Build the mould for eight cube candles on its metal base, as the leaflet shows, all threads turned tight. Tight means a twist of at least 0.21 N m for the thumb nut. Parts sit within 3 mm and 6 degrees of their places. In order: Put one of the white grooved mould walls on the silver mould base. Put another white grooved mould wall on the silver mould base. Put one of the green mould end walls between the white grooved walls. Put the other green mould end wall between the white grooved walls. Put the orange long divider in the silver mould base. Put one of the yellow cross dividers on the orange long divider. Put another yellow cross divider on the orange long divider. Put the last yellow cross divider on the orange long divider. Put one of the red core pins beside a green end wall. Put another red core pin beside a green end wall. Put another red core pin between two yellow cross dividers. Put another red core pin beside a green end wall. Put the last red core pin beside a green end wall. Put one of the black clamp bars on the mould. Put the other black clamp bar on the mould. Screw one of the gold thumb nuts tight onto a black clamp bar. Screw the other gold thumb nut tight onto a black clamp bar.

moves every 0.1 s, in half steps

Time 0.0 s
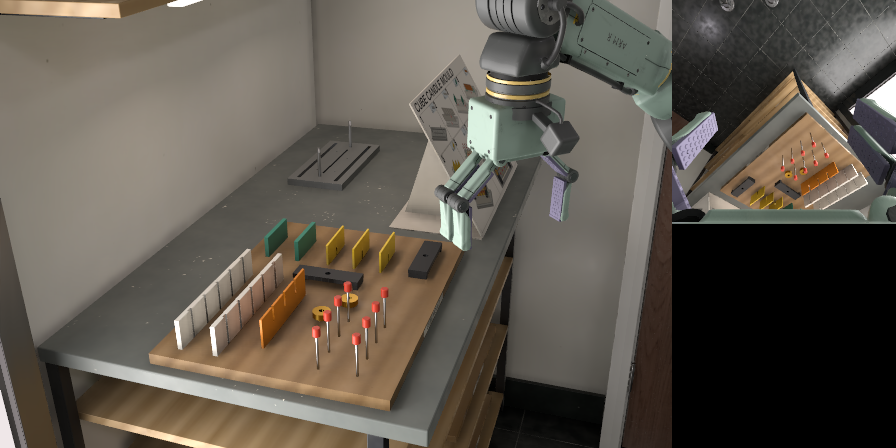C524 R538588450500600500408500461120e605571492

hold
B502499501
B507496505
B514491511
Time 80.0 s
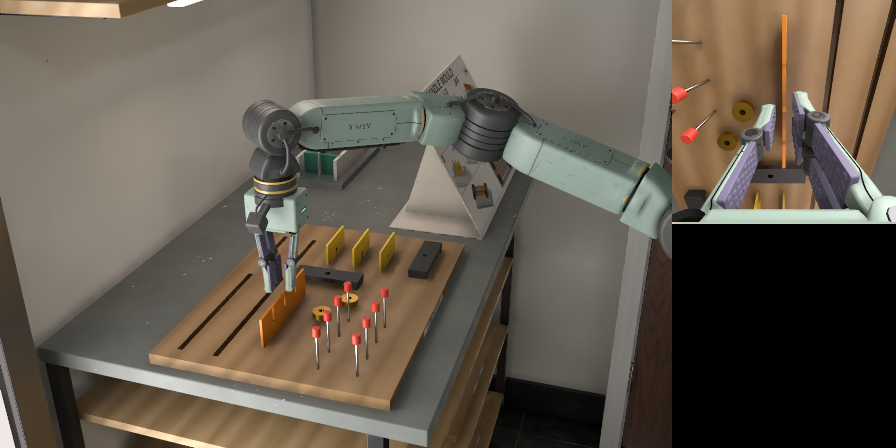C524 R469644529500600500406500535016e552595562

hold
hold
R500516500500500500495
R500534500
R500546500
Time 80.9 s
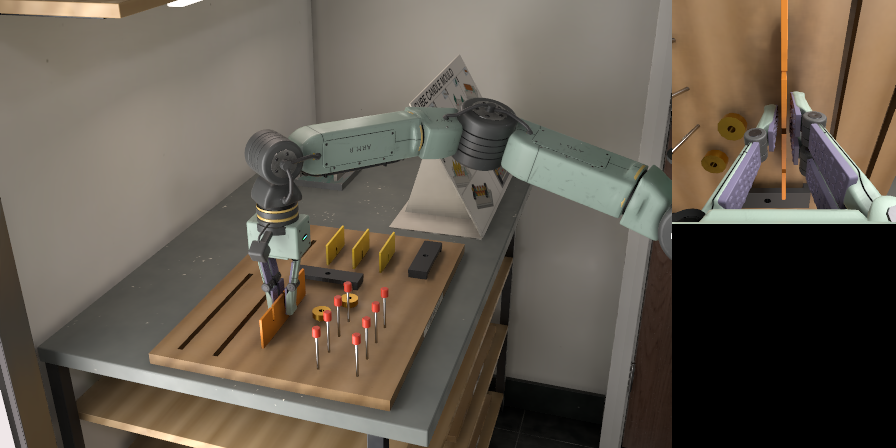C524 R469655529500600501406500535011e552600565

hold
hold
R500500498500500500489
hold
R500500500
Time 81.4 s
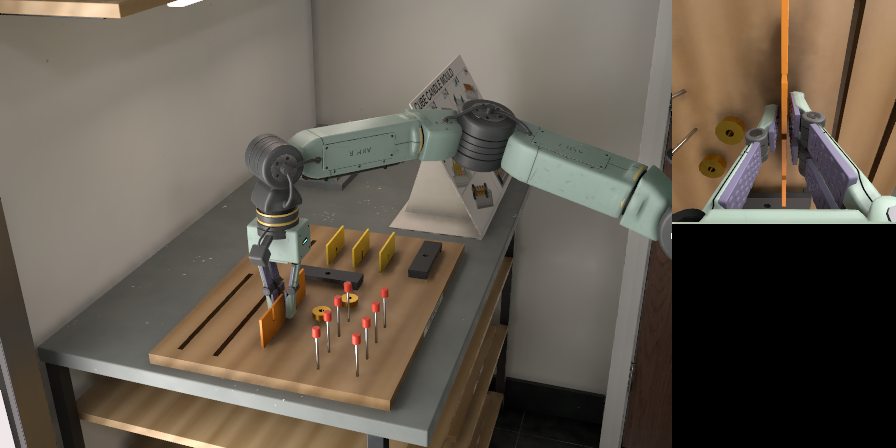C524 R469656529500600501406500535008e552600565

hold
hold
hold
hold
hold
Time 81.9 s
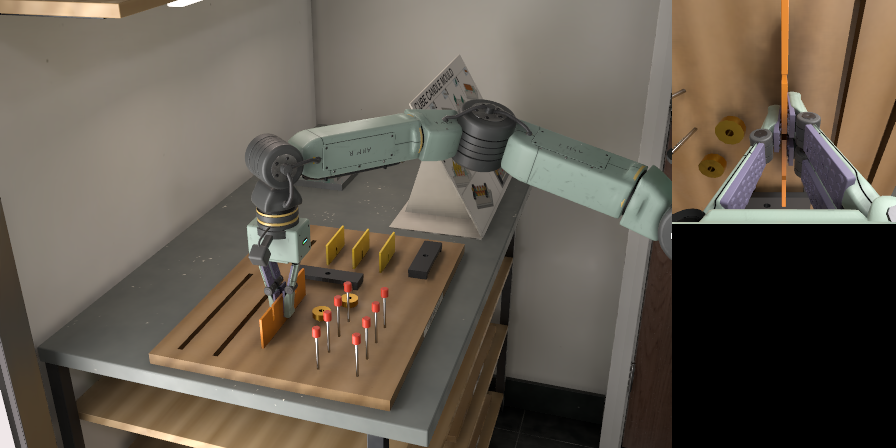C524 R469656529500600501406500535004e552600565

R500486500
R502470502500498500500
R504456515500490500500
R506448533500478500500
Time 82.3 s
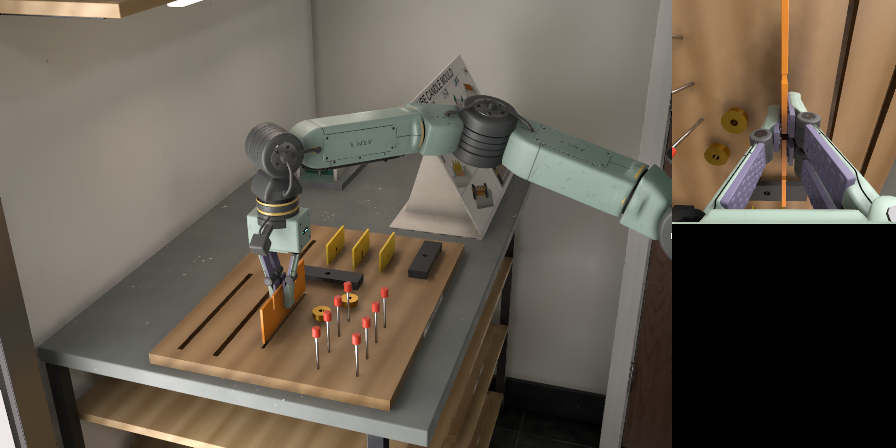C524 R469652529500600501406500534004e552598565

R508444558500460498500
R514446577500446498500
R513448581500444500500
R512454572500450500500
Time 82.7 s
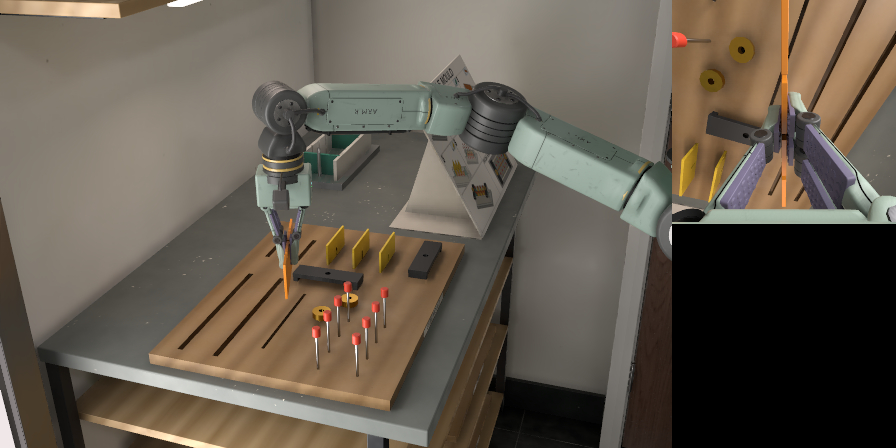C524 R471639545500600500400500497004e557594570

R509466552500462498500
R506480533502476498500
R502492516502490500500
hold
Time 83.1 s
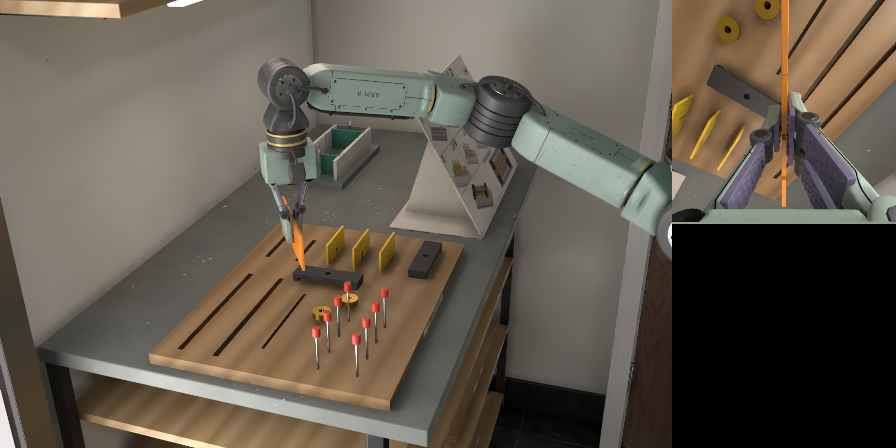C524 R473634553500600501403500477004e559592572

R500500500500500500500
hold
hold
Re505480495
Re510462487
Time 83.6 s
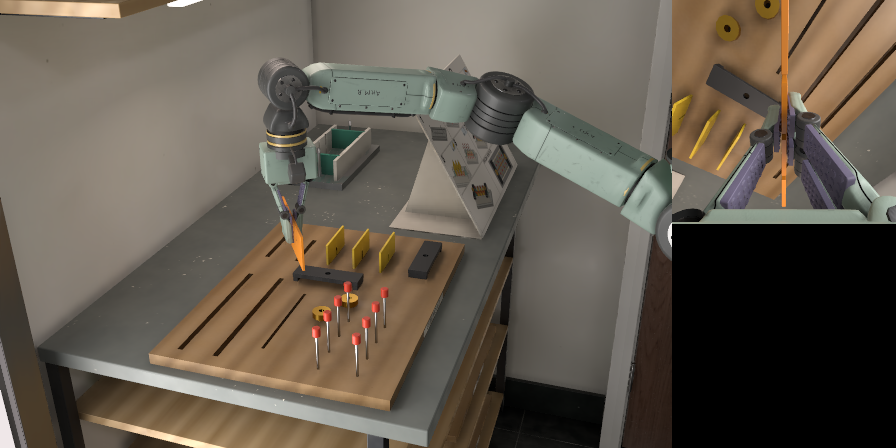C524 R473634553500600501403500477004e559590571

Re510458483
Re511460481
Re509462481
Re507464479
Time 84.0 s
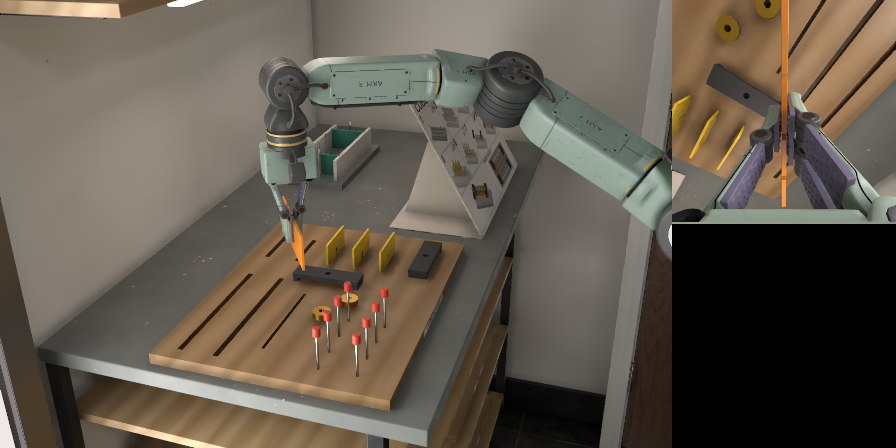C524 R473634553500600501403500477004e561582567

Re507466477
hold
Re503490492
hold
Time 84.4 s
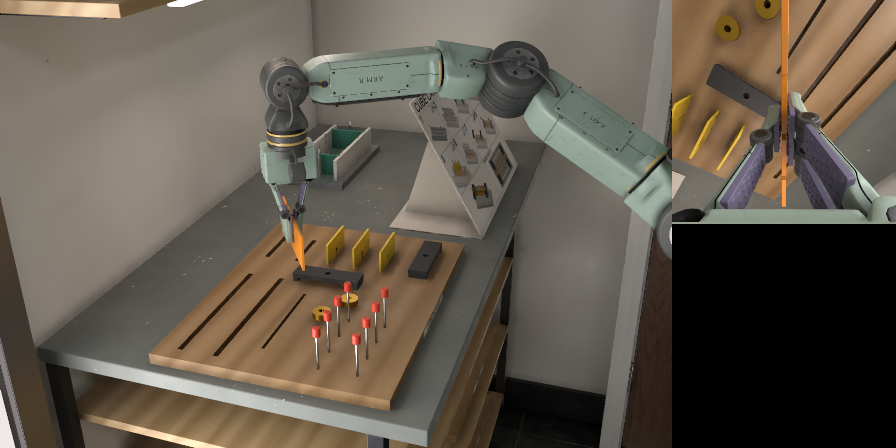C524 R473634553500600501403500477004e562577564

hold
hold
hold
B502498495
B507494485
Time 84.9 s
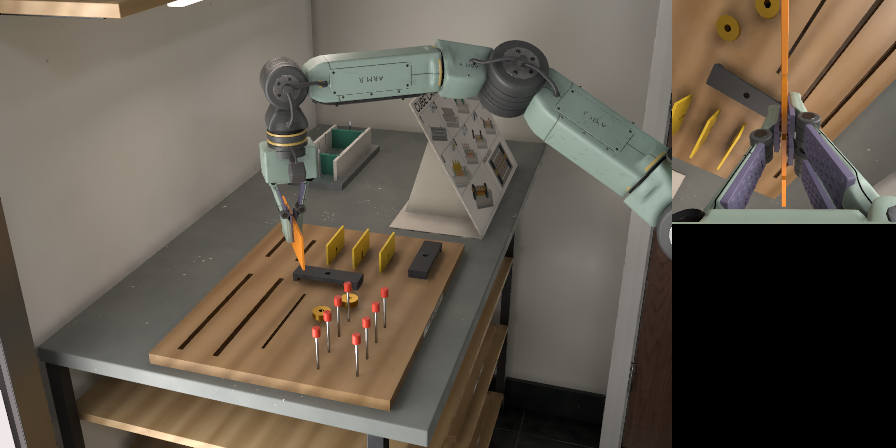C524 R473633554500600501403500478004e562577565

B514489472
B521483460
B526479449
B529475440
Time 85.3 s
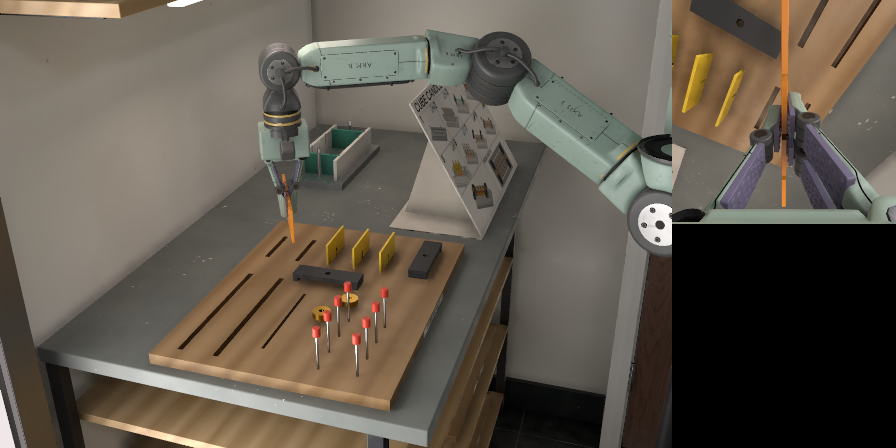C524 R469633579500600501401500487004e559577585

B531472434
B534469428
B536469426
B535470428
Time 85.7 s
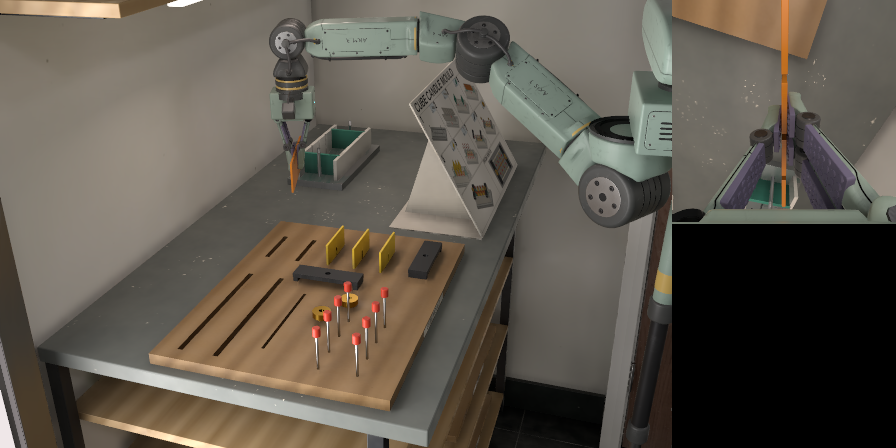C524 R472634642500600501401500510004e560577623

B532472432
B530474437
B527477444
B521481455
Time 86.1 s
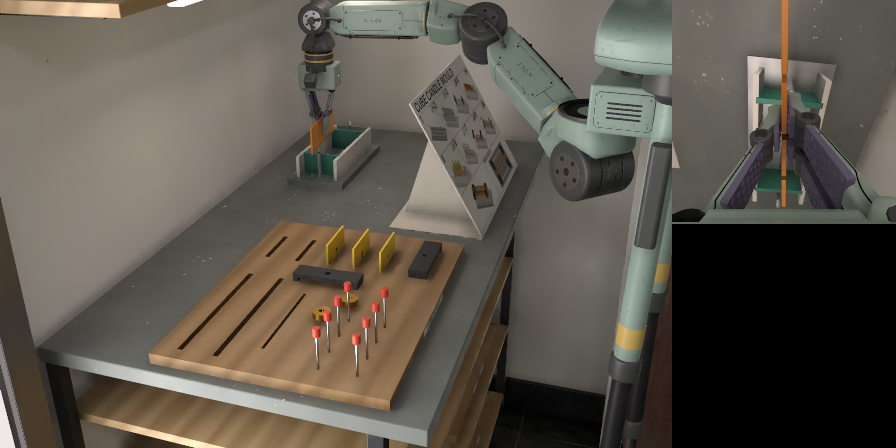C524 R485634693500600500404500529004e568577657

B516486467
B510492480
B504497491
hold
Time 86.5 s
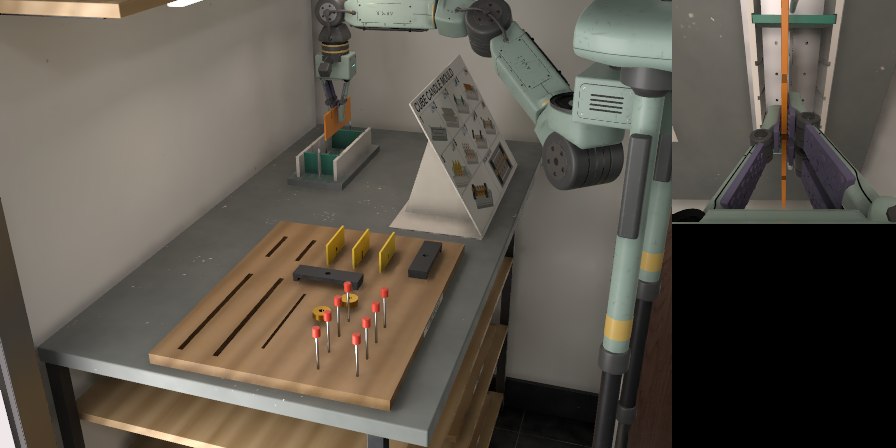C524 R493634711500600500407500536004e573577669

hold
hold
hold
hold
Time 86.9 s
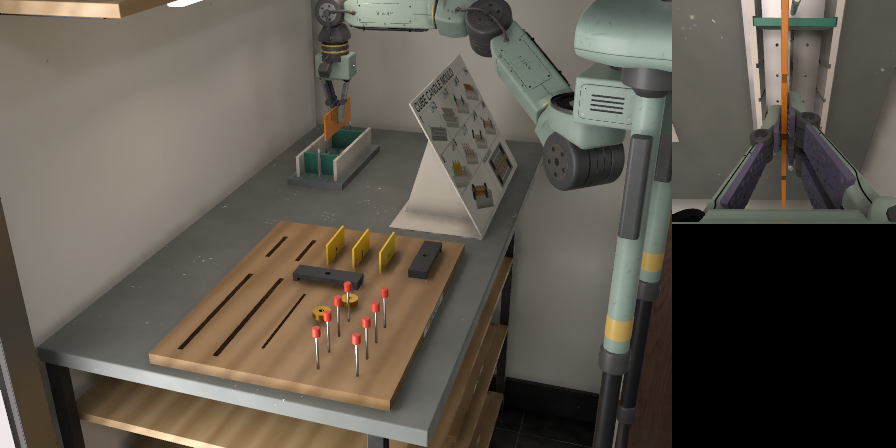C524 R493634710501600501407500536004e573577668

hold
R496516504e499514507
R491530509501500502500e496530520
R490534512e497530517
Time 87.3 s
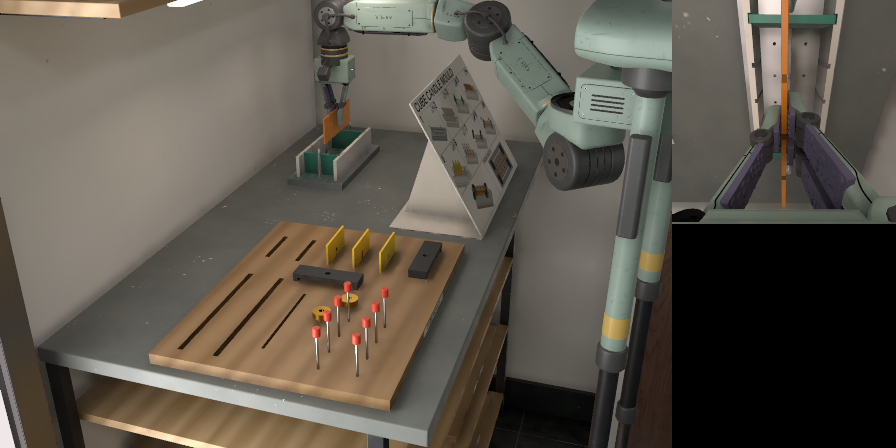C524 R492637711500600501407500536004e572580670

R494524510e497522513
R496512504
hold
hold
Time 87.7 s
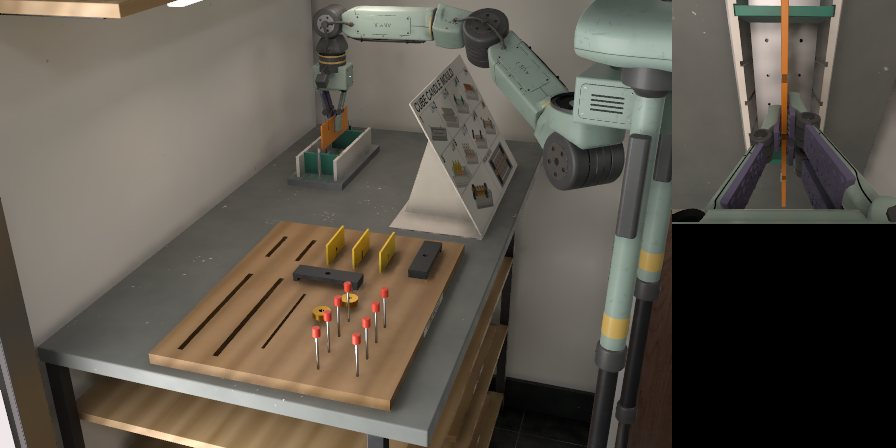C524 R491640712500600501407499536004e572583672

hold
hold
hold
R499500498
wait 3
R500502500
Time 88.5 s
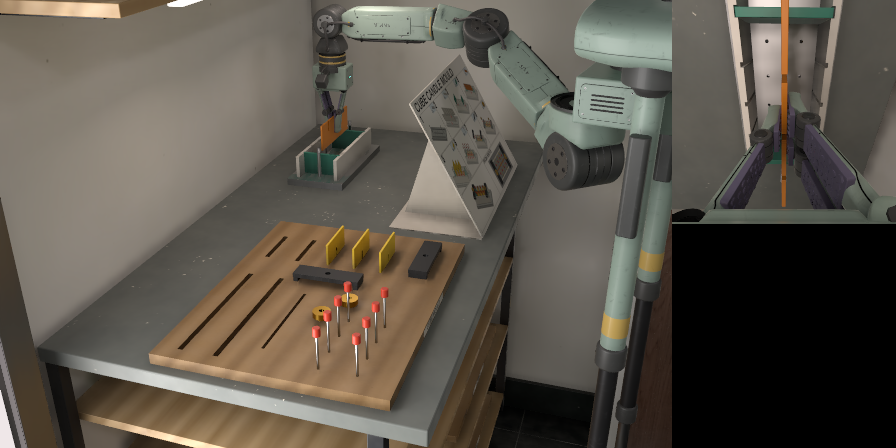C524 R491640712500600501407499536004e572583672

R500504500498500501500
R501506502e504514509
R501508502e505516511
R502508499e504514509
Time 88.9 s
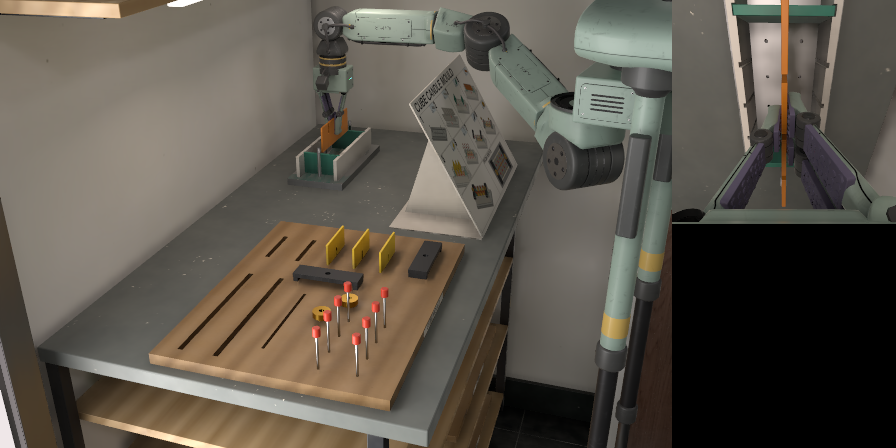C524 R491642712499600500407499536004e573585673

R502508499e504512507
R500506500e503510505
hold
hold
hold
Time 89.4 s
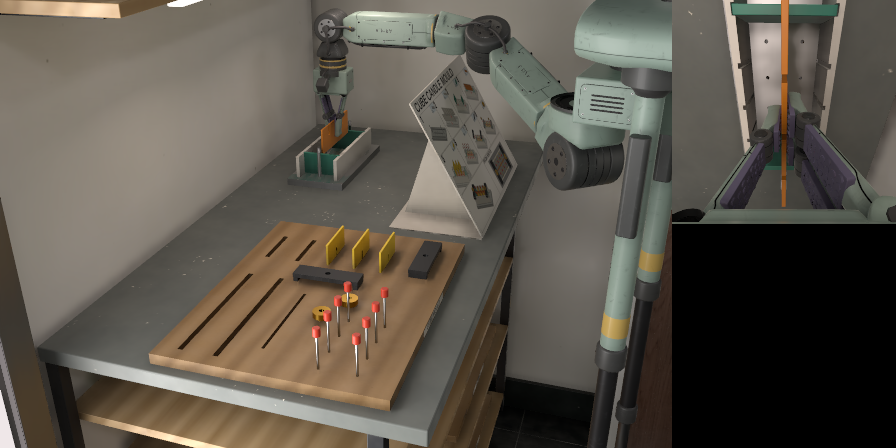C524 R491643712499600500407499536004e573587674

Re498492496
Re496480488
Re494472483
Re492470479
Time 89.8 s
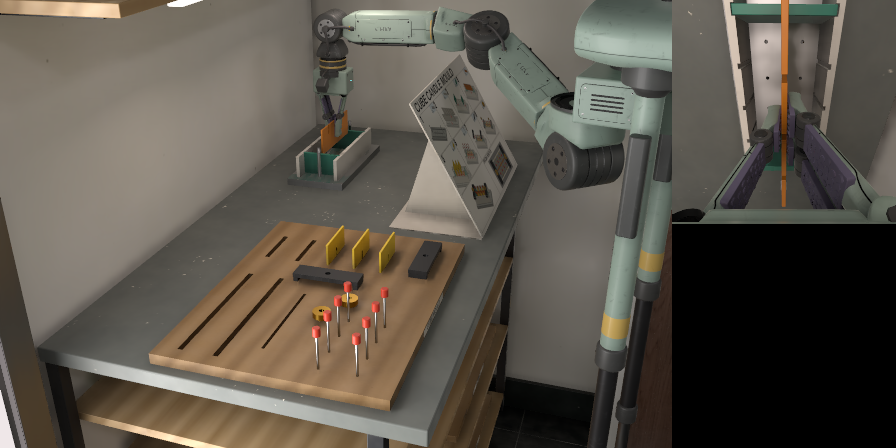C524 R491643712499600500407499536004e572584672

Re489470478
R500500500e490476480
Re495486489
hold
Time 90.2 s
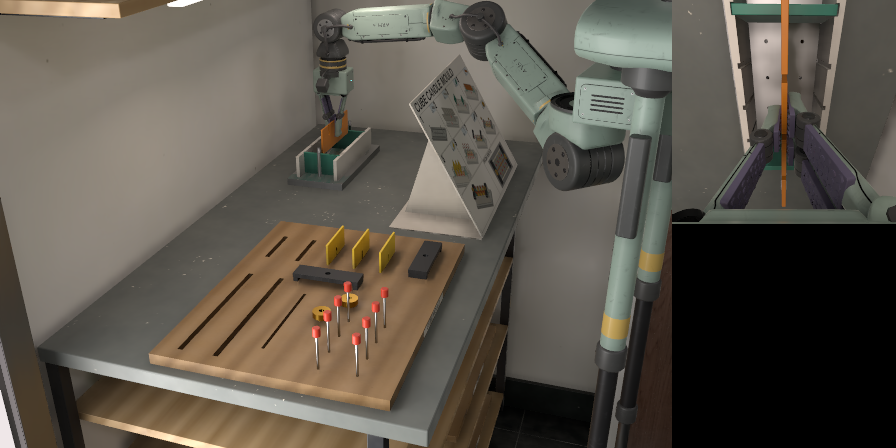C524 R491643712499600500407499536004e570579669

hold
R500506500
R500540500e509526518
R500572500e516546532
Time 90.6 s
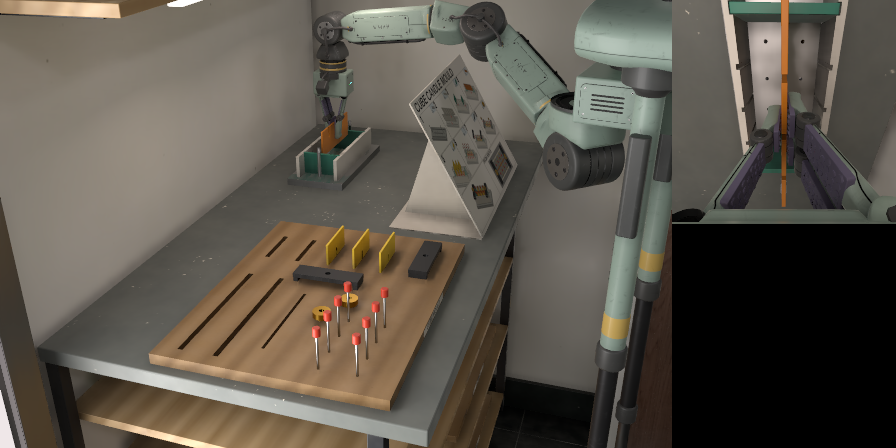C524 R491646712500600500407499536004e571581670

R500556500e512536525
R500518500
hold
hold
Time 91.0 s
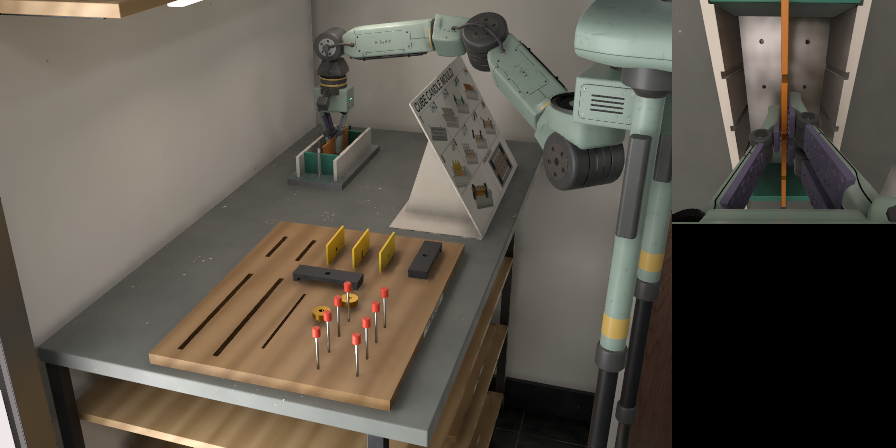C524 R491653712499600500407499536004e573585673

hold
hold
hold
R500502500
R500506500e500506500
